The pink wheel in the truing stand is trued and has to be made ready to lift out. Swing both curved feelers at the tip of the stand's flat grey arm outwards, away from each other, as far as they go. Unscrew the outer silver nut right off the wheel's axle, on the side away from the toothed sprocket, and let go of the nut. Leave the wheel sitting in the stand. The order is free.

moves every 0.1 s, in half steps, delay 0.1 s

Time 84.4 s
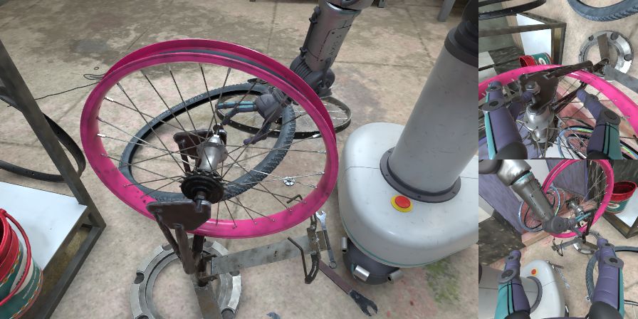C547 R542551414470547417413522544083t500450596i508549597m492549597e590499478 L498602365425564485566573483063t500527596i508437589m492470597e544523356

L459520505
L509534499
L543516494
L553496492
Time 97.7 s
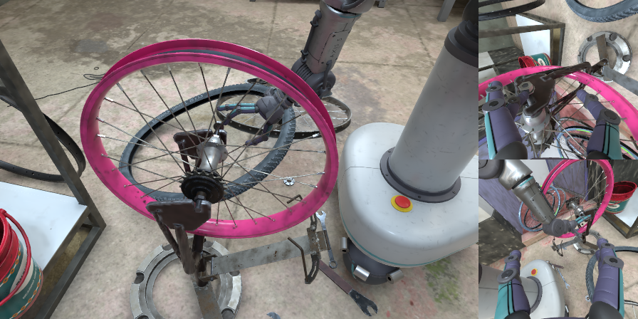C547 R541551414470547417413522544083t500450596i508549597m492549597e590499478 L499603366425564484566573483063t500527596i508437589m492469597e545524357

L430486511
L459520505
L509532499
L543516494
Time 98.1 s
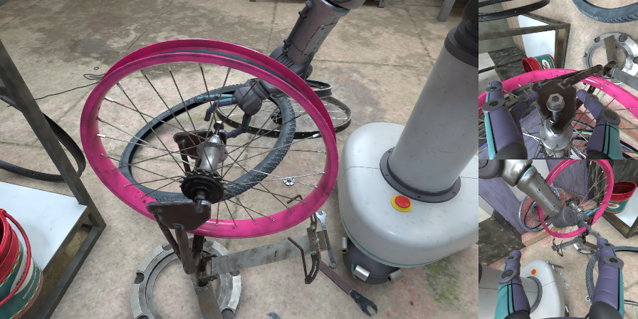C547 R542551414470547417413522544083t500450596i508549597m492549597e590499478 L492605367425565484566573482061t500527596i508437589m492473597e545528357

L553498492
L545516494
L528538496
L506500499
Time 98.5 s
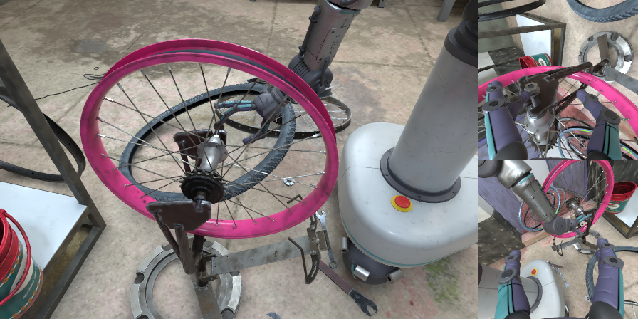C547 R542551414470547417413522544083t500450596i508549597m492549597e590499478 L501608366425564484566573483070t500527596i508437589m492455594e545528358

L484450505
L448452507
L429486509
L459520505
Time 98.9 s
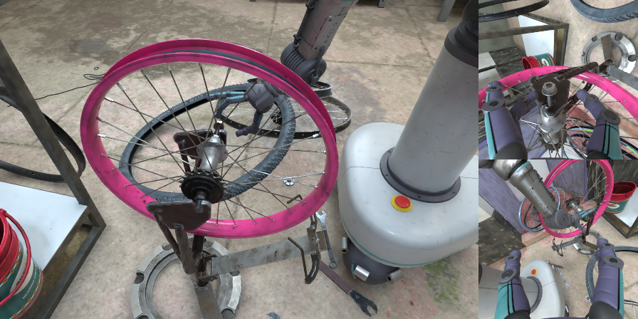C547 R542551414470547417413522544083t500450596i508549597m492549597e590499478 L492601368425564484566573482061t500527596i508437589m492472597e545525358

L509534499
L544516496
L554498494
L544516493
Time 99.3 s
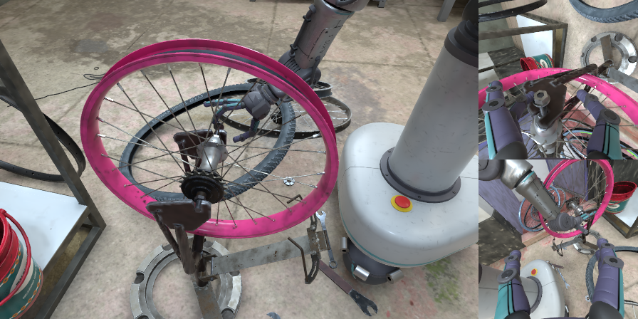C547 R542551414470547417413522544083t500450596i508549597m492549597e590499478 L498605367425564484566573482064t500527596i508437589m492466597e545526358

L527538494
L506500499
L484450505
L449452509
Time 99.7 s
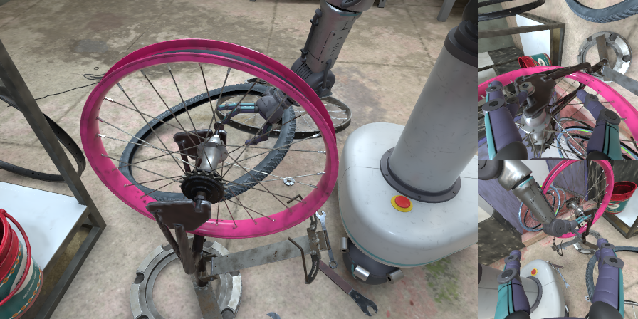C547 R542551414470547417413522544083t500450596i508549597m492549597e590499478 L499603367425564484566573482063t500527596i508437589m492468597e545524358

L432486510
L461520504
L509534499
L541516495
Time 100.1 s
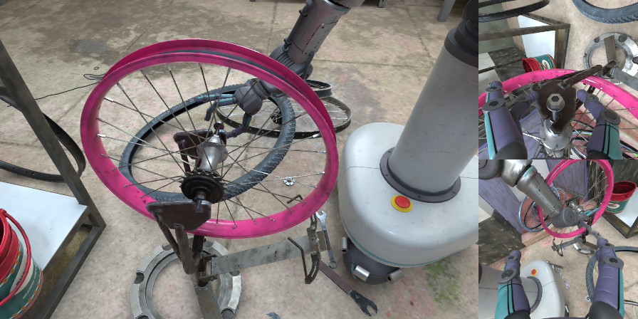C547 R542551414470547417413522544083t500450596i508549597m492549597e590499478 L492605368425565484566573482061t500527596i508437589m492473597e546528358

L553498492
L545516494
L528538496
L507500500e494502485
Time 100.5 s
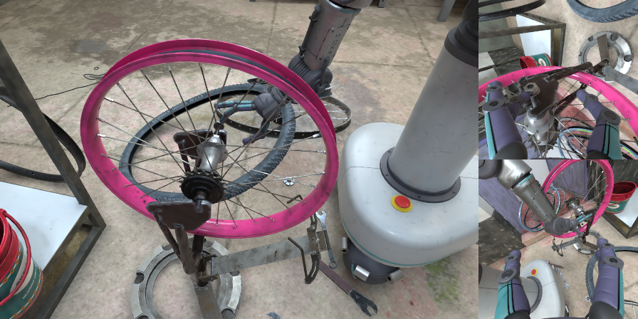C547 R542551414470547417413522544083t500450596i508549597m492549597e590499478 L501608366425564484566573483070t500527596i508437589m492455594e546528359

L486450504e487454478
L448452507
L430486511
L460520507
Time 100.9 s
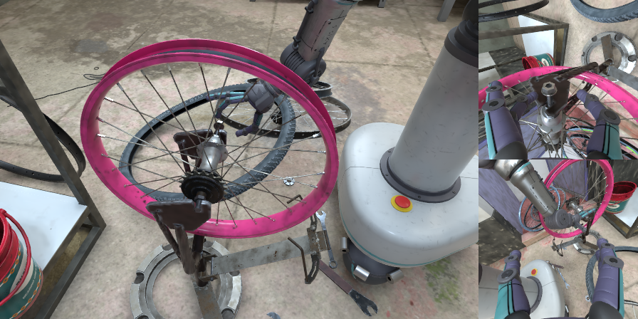C547 R542551414470547417413522544083t500450596i508549597m492549597e590499478 L492601368425564484566573482062t500527596i508437589m492472597e544525356

L509532499
L543516494
L553498492
L545516494
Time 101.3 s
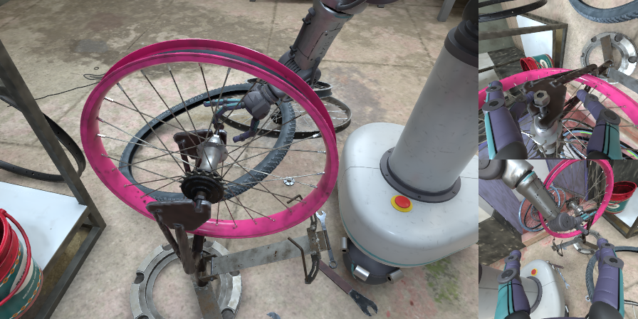C547 R542551414470547417413522544083t500450596i508549597m492549597e590499478 L499605367425564484566573482065t500527596i508437589m492465597e545526356

L528538496
L507500500
L487450505
L449452509
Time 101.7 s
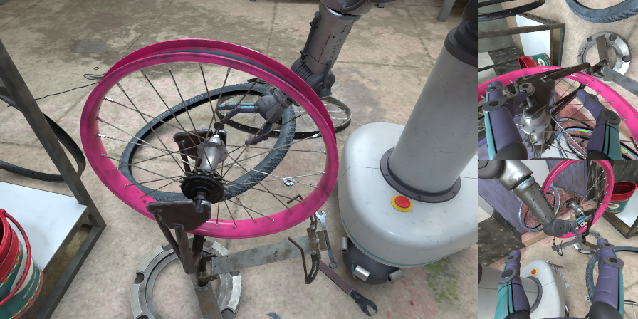C547 R542551414470547417413522544083t500450596i508549597m492549597e590499478 L499603367425564484566573482064t500527596i508437589m492468597e545524357

L429486509
L461520504
L509532499
L543516494
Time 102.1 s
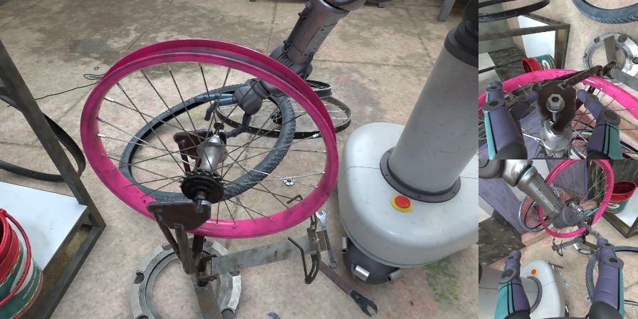C547 R542551414470547417413522544083t500450596i508549597m492549597e590499478 L492605368425565484566573482061t500527596i508437589m492473597e545529357

L553498492
L545516494
L526538497
L507500500
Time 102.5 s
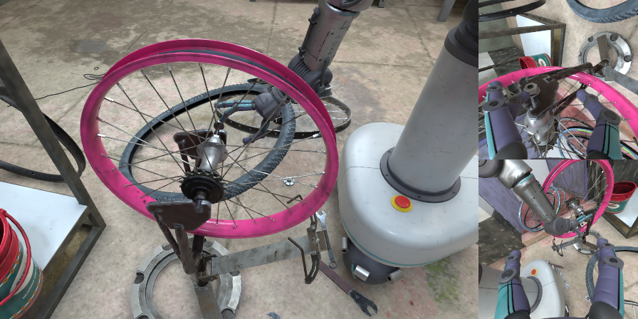C547 R542551414470547417413522544083t500450596i508549597m492549597e590499478 L500608367425564484566573483070t500527596i508437589m492454594e545529357

L487450505
L451452508
L429486509
L459520505
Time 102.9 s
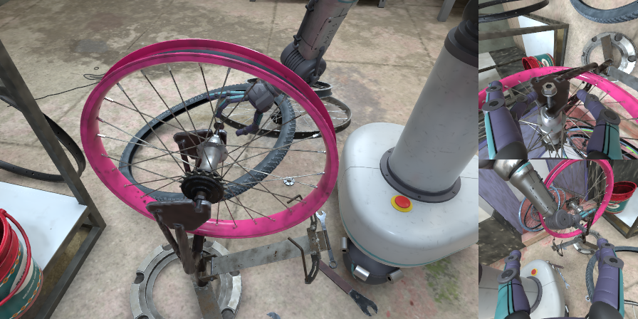C547 R542551414470547417413522544083t500450596i508549597m492549597e590499478 L492601368425564484566573482062t500527596i508437589m492472597e545525357

L509534499
L544516496
L553496492
L545516494
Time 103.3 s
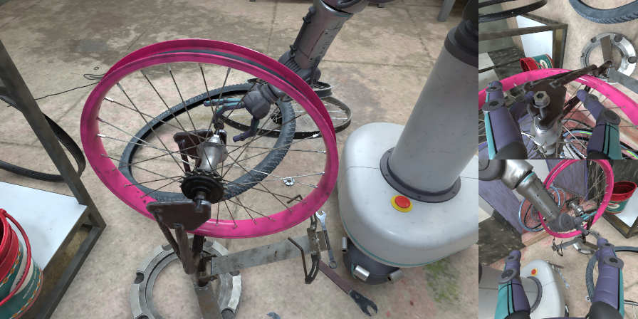C547 R542551414470547417413522544083t500450596i508549597m492549597e590499478 L497605367425564484566573482065t500527596i508437589m492466597e545526357

L528538496
L507500500
L486450504
L451452508
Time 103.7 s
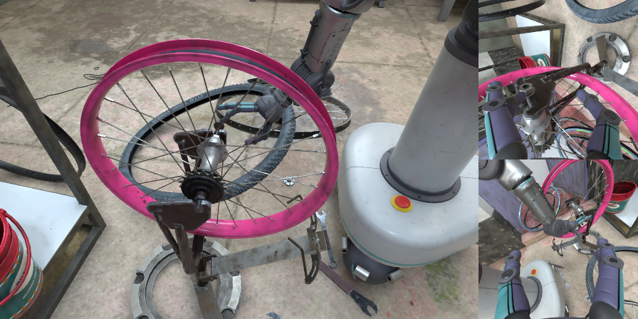C547 R542551414470547417413522544083t500450596i508549597m492549597e590499478 L499603367425564484566573482064t500527596i508437589m492468597e545524358

L427482510
L447500508
L480500502
hold
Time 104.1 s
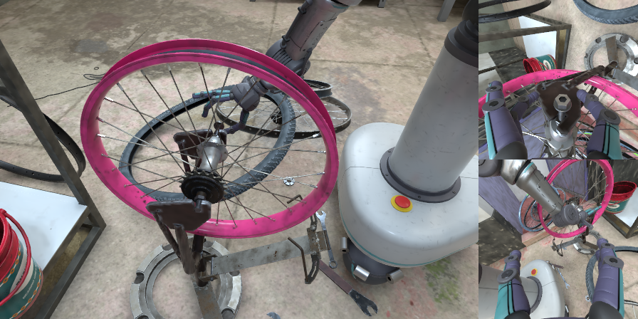C547 R542551414470547417413522544083t500450596i508549597m492549597e590499478 L489601369425565484566573482061t500527596i508437589m492473597e545527357

L500500500501500502500
hold
hold
hold
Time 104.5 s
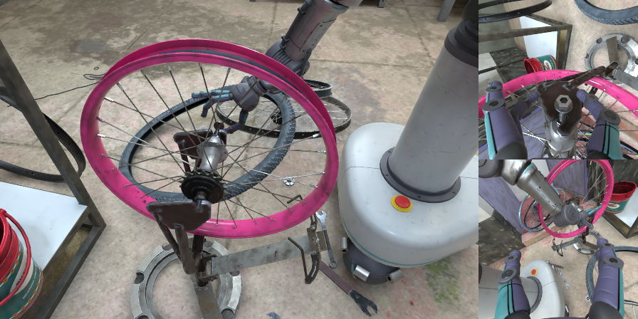C547 R542551414470547417413522544083t500450596i508549597m492549597e590499478 L489601369425564485566573483061t500527596i508437589m492473597e545527357

L515518498499500498500
L532532495
L549516492
L553496492
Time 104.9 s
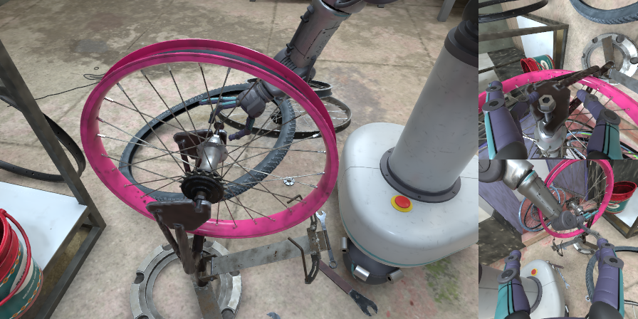C547 R542551414470547417413522544083t500450596i508549597m492549597e590499478 L495605368425565484566573482063t500527596i508437589m492468597e545528358

L544516493
L526538497
L504500500e497500495
L483444503e492450493
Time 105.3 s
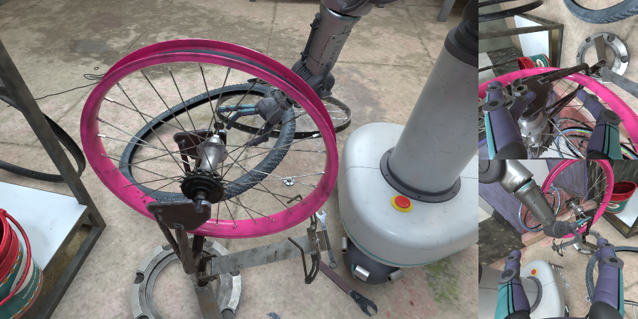C547 R541551414470547417413522544083t500450596i508549597m492549597e590499478 L501607367425565484566573482062t500527596i508437589m492471597e545528358

L451448508e493468492
L430486511e501516497
L461520504
L509534499
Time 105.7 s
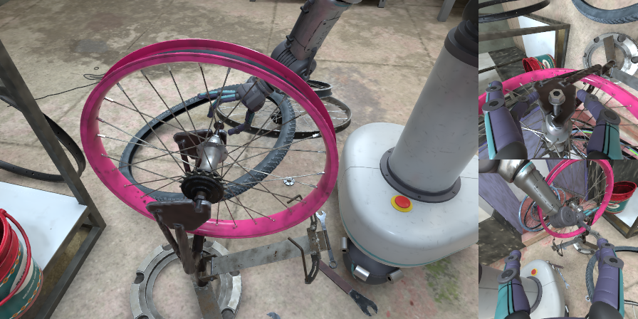C547 R542551414470547417413522544083t500450596i508549597m492549597e590499478 L491603368425565484567572482061t500527596i508437589m492473597e545527357

L541516495
L554498494
L545516494
L528538496
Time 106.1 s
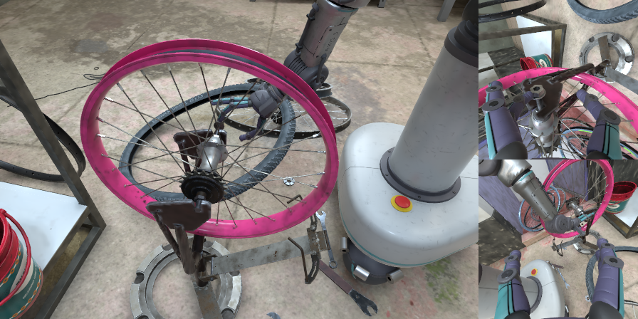C547 R542551414470547417413522544083t500450596i508549597m492549597e590499478 L500606367425564484566573482066t500527596i508437589m492463596e545527358

L506500499
L482448501
L451448508
L430486511
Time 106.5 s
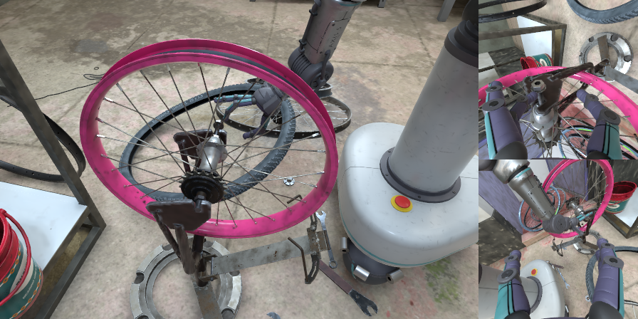C547 R542551414470547417413522544083t500450596i508549597m492549597e590499478 L496601368425564484566573482061t500527596i508437589m492472597e545523358

L459520505
L509534499
L543518494
L553498492
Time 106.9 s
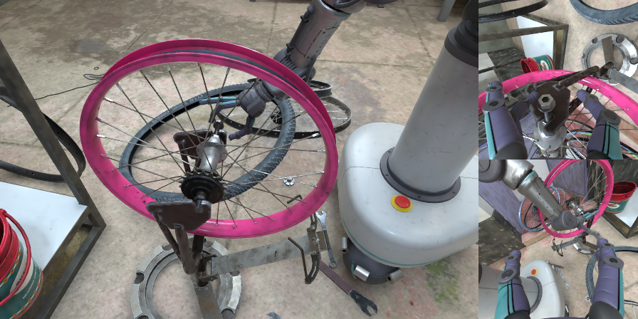C547 R542551414470547417413522544083t500450596i508549597m492549597e590499478 L495605368425565484566573482064t500527596i508437589m492468597e545528358

L545516494
L528536496
L506500499
L485450502
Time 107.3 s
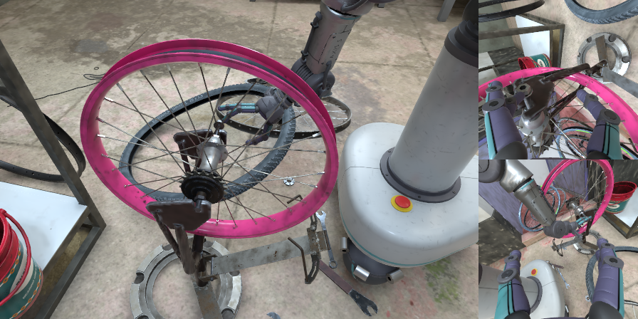C547 R542551414470547417413522544083t500450596i508549597m492549597e590499478 L501607367425564484566573482064t500527596i508437589m492466596e545528358

L451450508
L430486511
L459520505
L509532499
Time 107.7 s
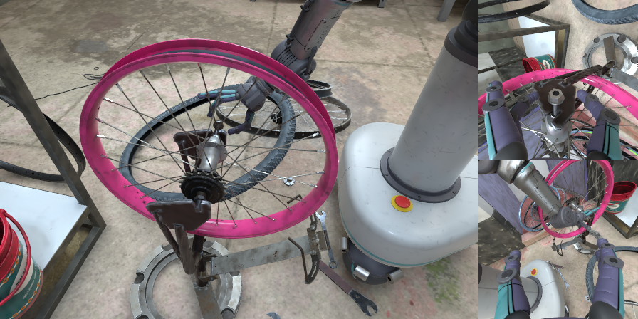C547 R542551414470547417413522544083t500450596i508549597m492549597e590499478 L491603369425565484567573483061t500527596i508437589m492473597e545527358

L543516494
L553498492
L545516494
L528538496
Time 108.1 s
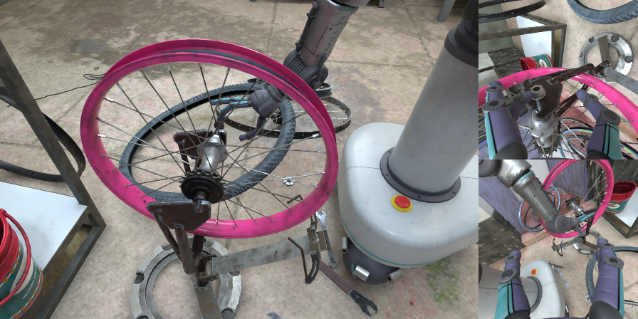C547 R542551414470547417413522544083t500450596i508549597m492549597e590499478 L500606368425564484566573482066t500527596i508437589m492462596e545527359

L507500500
L486450504
L448452507
L430486511
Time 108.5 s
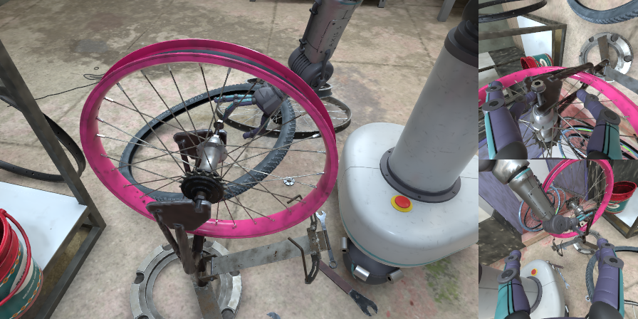C547 R542551414470547417413522544083t500450596i508549597m492549597e590499478 L494601368425564484566573482062t500527596i508437589m492472597e545523359

L462520506
L511532498
L543516494
L553498492e493480492
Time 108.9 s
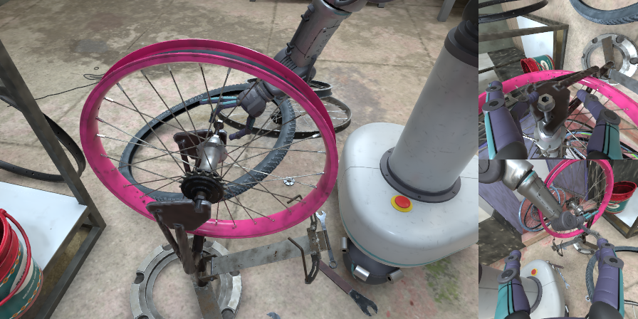C547 R542551414470547417413522544083t500450596i508549597m492549597e590499478 L495605368425565484566573482063t500527596i508437589m492468597e546528359

L545516494e494504482
L526536497
L504500500
L482448501
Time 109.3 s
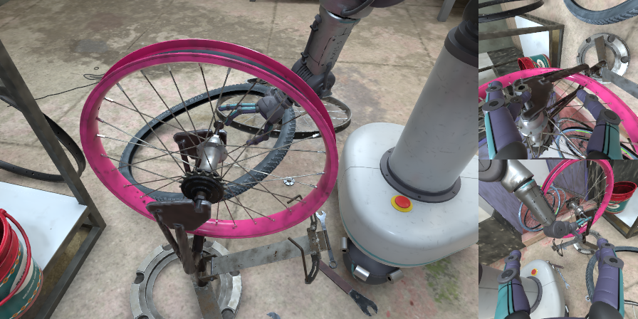C547 R541551414470547417413522544083t500450596i508549597m492549597e590499478 L501607368425564484566573482063t500527596i508437589m492469597e545528357

L451450508
L430486511
L461520504
L510534497
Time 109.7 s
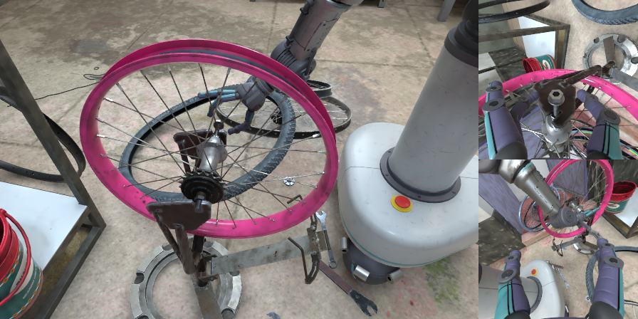C547 R542551414470547417413522544083t500450596i508549597m492549597e590499478 L492604369425565484567573482061t500527596i508437589m492473597e545528356

L543518494
L554498494
L545516494
L528536496
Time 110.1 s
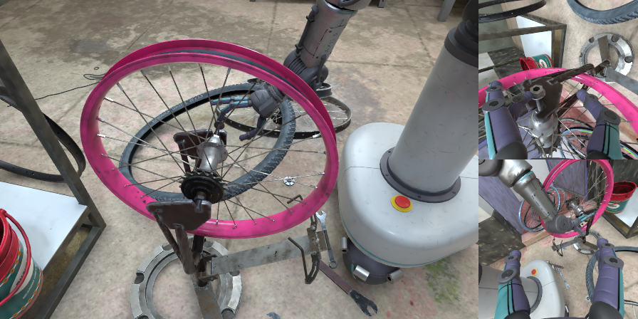C547 R542551414470547417413522544083t500450596i508549597m492549597e590499478 L500606368425564484566573482066t500527596i508437589m492462596e545527357

L507498500
L484450505
L448452507
L431486508
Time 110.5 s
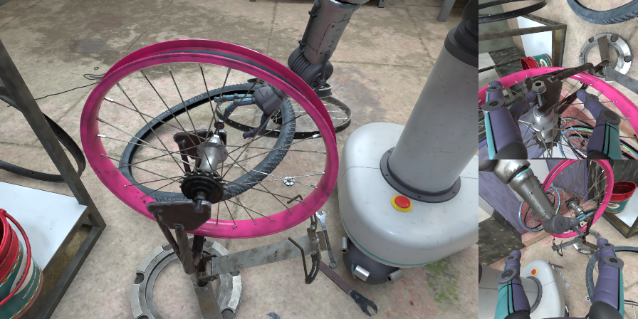C547 R542551414470547417413522544083t500450596i508549597m492549597e590499478 L494601369425564484566573482062t500527596i508437589m492472597e544524357

L461520504
L509534499
L544516496
L554498494
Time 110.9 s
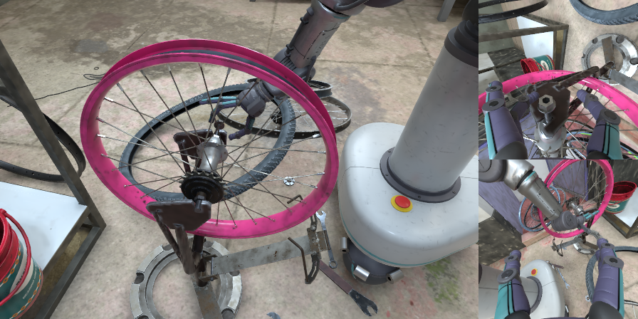C547 R542551414470547417413522544083t500450596i508549597m492549597e590499478 L495605369425565484566573482063t500527596i508437589m492468597e545528357

L545516494
L528538496
L506500499
L484450505
